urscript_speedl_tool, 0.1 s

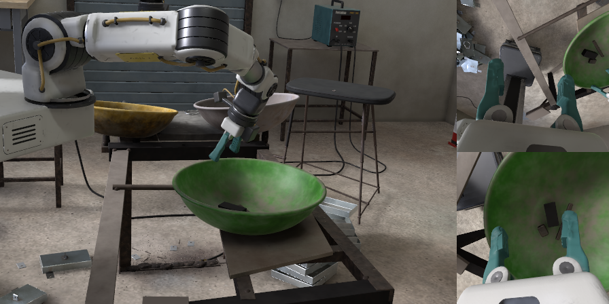R 18 437 1345, -34 92 22, 53 0 85, 72. L -189 246 1581, 0 100 0, 85 0 -53, 72. Camera 620, 2 31 95, 100 -6 0

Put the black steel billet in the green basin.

speedl(in_tool([-0.001, -0.009, 0.002, 0.00, 0.00, 0.00]), a=5) # right
rq_move(0) # right
speedl(in_tool([0.000, 0.000, 0.000, 0.00, 0.00, 0.00]), a=5) # left
rq_move(0) # left
